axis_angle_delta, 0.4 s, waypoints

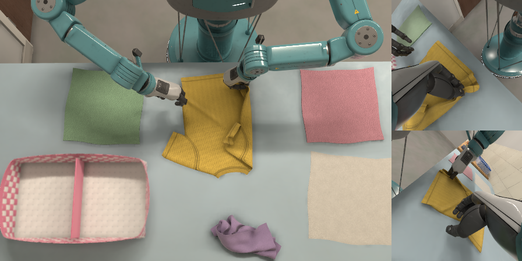R 449 -169 844, 0 0 -100, 20 98 0, 33, tips 15 23 125, 21 71 125, 4 71 125. L 387 69 810, -1 44 -90, -3 90 44, 0, tips 15 -39 125, 22 -51 126, 4 -48 125. Base. Camera 843 -85 2042, -23 0 -97, 0 100 0

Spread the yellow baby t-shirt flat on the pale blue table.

right position: 4.5 -2.0 1.5; rotation: 0.02 0.03 -1.00 5.9; gripper: 3.2; thumb: 0.0 0.0 -0.1; index: 0.1 0.0 0.1
left position: 0.0 -0.6 -0.4; rotation: 1.00 0.00 0.05 8.9; gripper: 0.1; thumb: 0.4 -3.5 -1.7; index: -0.3 2.2 -1.1; middle: 0.1 0.9 -0.5
base: 0.0 0.0 0.0
